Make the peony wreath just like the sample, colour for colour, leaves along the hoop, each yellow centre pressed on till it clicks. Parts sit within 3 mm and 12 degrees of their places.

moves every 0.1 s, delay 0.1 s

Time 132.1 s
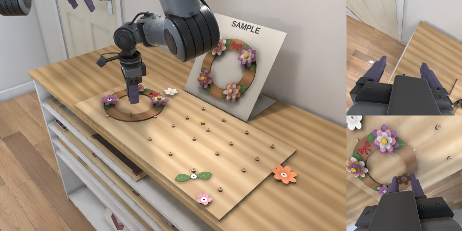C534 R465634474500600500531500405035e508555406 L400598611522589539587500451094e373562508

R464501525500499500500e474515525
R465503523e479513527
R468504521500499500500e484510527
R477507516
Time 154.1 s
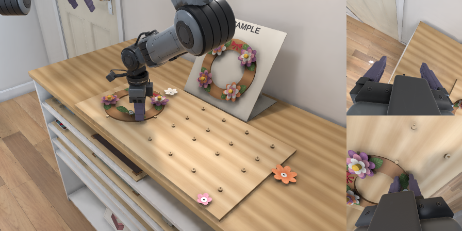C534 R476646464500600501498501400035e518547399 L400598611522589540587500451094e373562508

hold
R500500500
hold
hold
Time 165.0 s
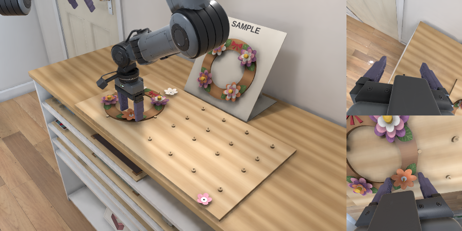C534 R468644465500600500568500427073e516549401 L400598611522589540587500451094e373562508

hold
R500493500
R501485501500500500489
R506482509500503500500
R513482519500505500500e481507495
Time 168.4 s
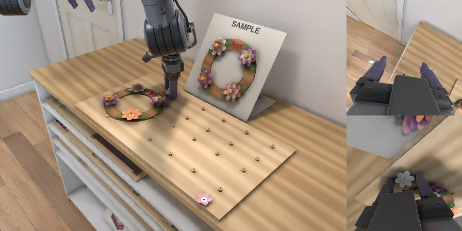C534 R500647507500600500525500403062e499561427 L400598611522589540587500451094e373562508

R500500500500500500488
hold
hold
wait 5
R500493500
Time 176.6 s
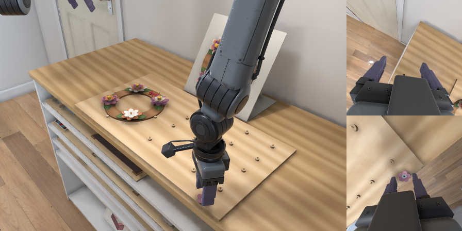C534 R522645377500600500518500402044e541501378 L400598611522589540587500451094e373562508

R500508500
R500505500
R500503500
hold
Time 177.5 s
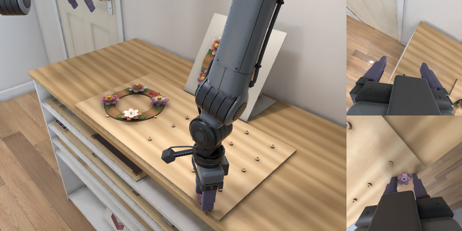C534 R522647377500600500518500402043e540504378 L400598611522589540587500451094e373562507

hold
hold
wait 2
R500493500
R500485501
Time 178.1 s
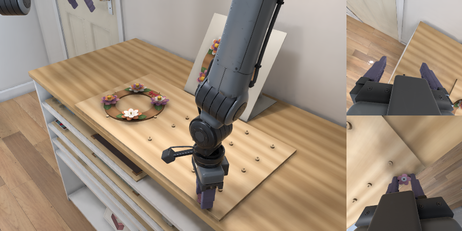C534 R522646377500600500518500402035e540503378 L400598611522589540587500451094e373562507

R497477505
R492473513500499500500
R484478525500498500500
R478486535500498500500
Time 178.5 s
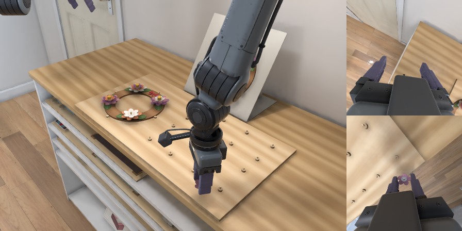C534 R519636383500600500520500402035e546495382 L401598611522589539587500451094e373562508

R474493540500498500500
R474498542500498500500
R474500542500498500500
R474500542500498500500
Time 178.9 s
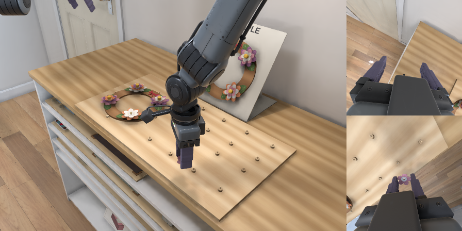C534 R507634402500600500523500403035e544499381 L400598611522589540587500451094e373562507

R474500541500498500500
R474500541e489525499
R474500541500498500500
R474500542
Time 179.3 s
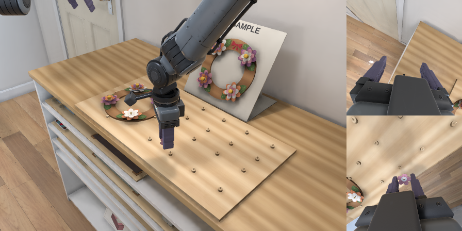C534 R496634420500600500525500403035e539510380 L400598611522589540587500451094e373562507

R473500541500498501500
R474500541500498501500
R475500541500498500500
R474500541500498500500
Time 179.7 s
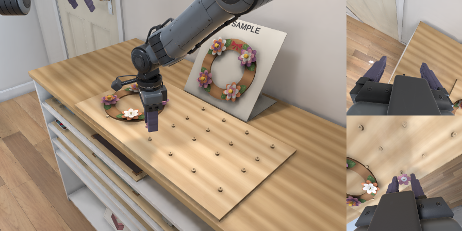C534 R484634439500600500528500404035e530526382 L400598611522589540587500451094e373562507

R474501542500498500500
R474501541500498500500e471538518
R475502538e472534519
R480504533500498500500e473528519
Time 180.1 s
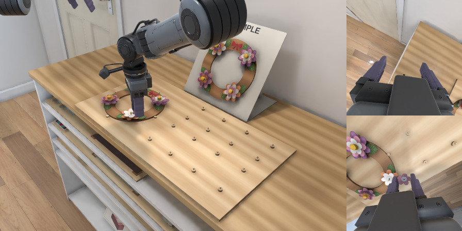C534 R473634457500600500531500405035e517542389 L400598611522589540587500451094e373562507

R485508524e481520517
R490511516500499500500e491513515
R495509507500499500500e498507511
R499507502500499500500
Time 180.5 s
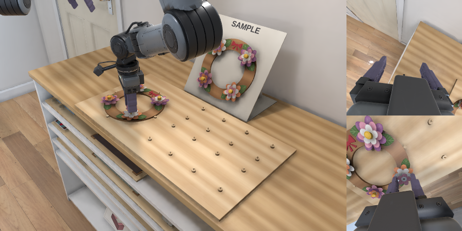C534 R468638465500600499533500406035e512549396 L400598611522589540587500451094e373562508

R501504500
R500502499
hold
hold
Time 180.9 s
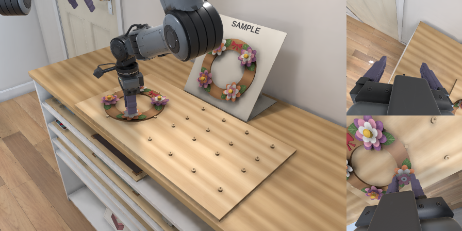C534 R468640464500600499534500406035e512549397 L400598611522589540587500451094e373562508

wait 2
R500501501
R500503500
R500505500
R500505500
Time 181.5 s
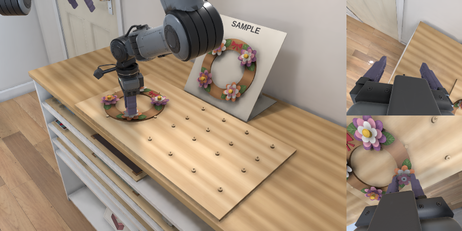C534 R468641464500600500534500406035e513549397 L400598611522589540587500451094e373562508

R500505500
R500505500
hold
R500501500500499500507
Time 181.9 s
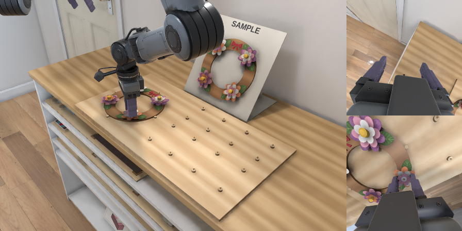C534 R468643464500600499534500406035e513549398 L400598611522589540587500451094e373562508

hold
hold
hold
hold
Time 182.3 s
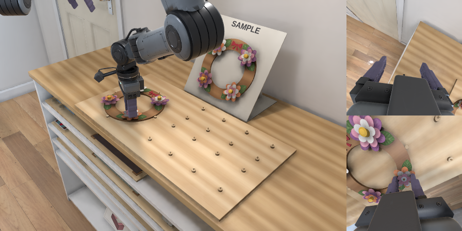C534 R468643464500600499535499406042e513549398 L400598611522589540587500451094e373562508

hold
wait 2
R500492500
R500485501500501500481
R500484506500505500500
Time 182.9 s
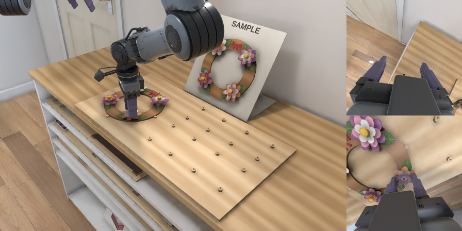C534 R468640465500600500534500406042e512549396 L400598611522589540587500451094e373562508

R501485514499510500500
R510490527499514499500
R521497538498516498500
R527500543498517498500
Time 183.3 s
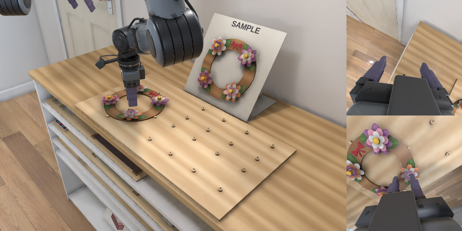C534 R471635473501600498518498402023e495555397 L400598611522589539587500451094e373562508

R527500541499518498500
R528500541499518498500
R528499542499518498500
R528499543499518498500
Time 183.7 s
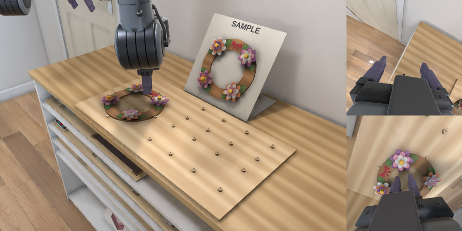C534 R483635492502600496490496401023e483561411 L400598611522589540587500451094e373562507

R529500541499518497500
R529500541499517497500e510504543
R529499541500517497500e513502544
R530499541500518497500
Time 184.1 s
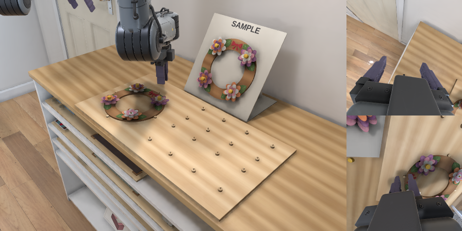C534 R496635510504600493463495407023e486563431 L400598611522589540587500451094e373562507

R530500539499518497500
R530502539500518497500
R530504539500517497500
R529506534500517497500
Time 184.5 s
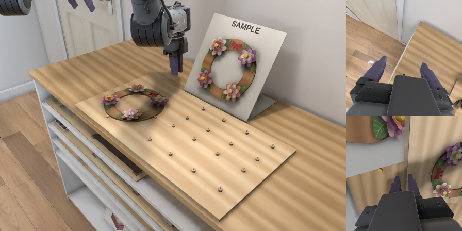C534 R510636528506599491439496421023e493561450 L400598611522589540587500451094e373562508

R525507529500517497500
R519510519500516497500
R512511511501513497500
R506510504501509498500
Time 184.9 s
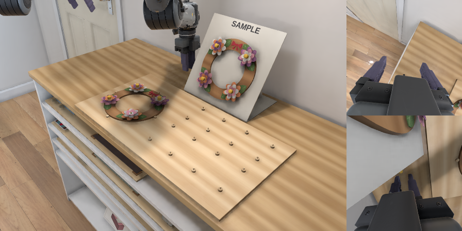C534 R520640539507599488421498439023e497556463 L400598611522589540587500451094e373562508

R502507501500505499500
R500503500500502499500
hold
hold
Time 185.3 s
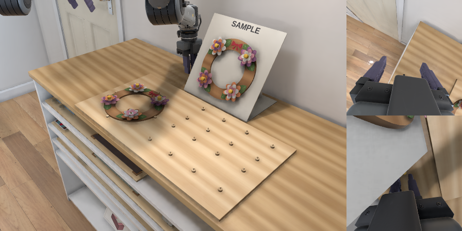C534 R521642540508599488417500445023e497555464 L400598611522589540587500451094e373562508

hold
hold
R501507498
R502514497
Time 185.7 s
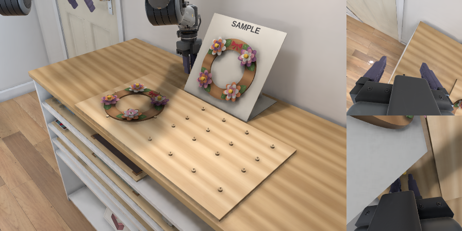C534 R521643539508599488417500444023e497555464 L400598611522589540587500451094e373562508

R501514497
R500511498
R501508499
R501505500
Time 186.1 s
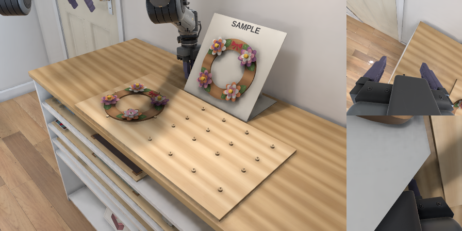C534 R521649538508599488417500444023e498554466 L400598611522589540587500451094e373562508

hold
hold
R500500499500500500487
hold
hold
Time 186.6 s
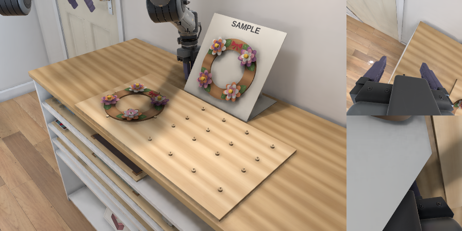C534 R521649538508599488417500444023e498554466 L400598611522589540587500451094e373562508

hold
hold
hold
R500493500
R500484500
